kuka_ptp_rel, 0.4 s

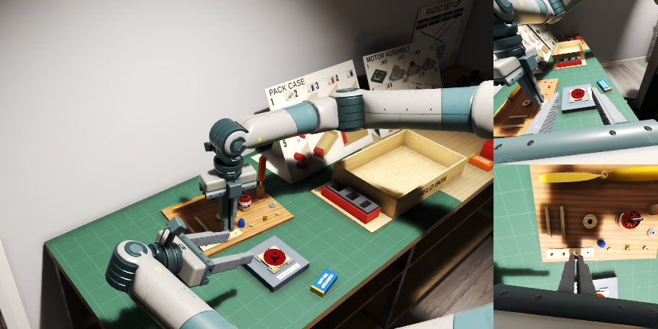R joints 67 26 -74 81 -110 92 99, 678 -154 56, -1 0 -100, -73 -68 0, 5. L joints 49 10 -32 59 -80 104 -85, 610 -9 137, -49 -79 -37, -85 53 0, 70. Torso joints 748. Base. Camera 392 681 835, 23 -80 -56, -95 -31 5

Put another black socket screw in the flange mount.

R: PTP_REL {A1 0.15, A2 0.94, A3 -0.97, A4 3.22, A5 0.12, A6 0.10, A7 -5.01}
R: GRIP(4.6)
L: PTP_REL {A1 -0.02, A2 0.02, A3 0.00, A4 0.08, A5 0.01, A6 -0.01, A7 0.04}
